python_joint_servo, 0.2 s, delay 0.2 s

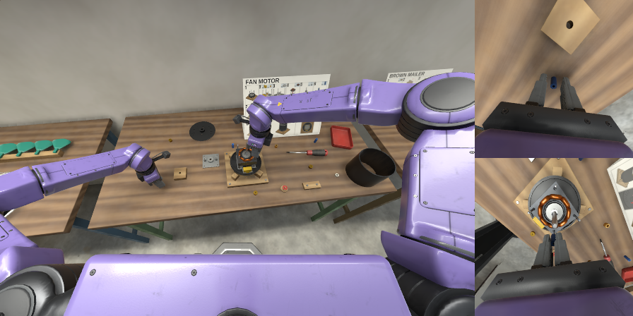R joints 115 21 53 97 92 74 -26, 493 -73 173, 0 0 -100, 92 -38 0, 10. L joints 91 69 56 106 62 69 -36, 432 350 25, 0 0 -100, -84 -55 0, 30. Torso joints 832. Base. Head 0 57. Camera 120 0 714, 54 0 -84, 0 -100 0
right.servo_j([2.000, 0.365, 0.931, 1.688, 1.605, 1.285, -0.446])
right.gripper.move(0.010)
left.servo_j([1.589, 1.208, 0.980, 1.853, 1.074, 1.196, -0.629])
left.gripper.move(0.030)
torso.move(0.832)
base.move(0.000, 0.000, 0.000)
head.move(0.002, 1.001)

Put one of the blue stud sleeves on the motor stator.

right.servo_j([1.994, 0.366, 0.930, 1.686, 1.603, 1.279, -0.444])
right.gripper.move(0.000)
head.move(0.002, 0.999)
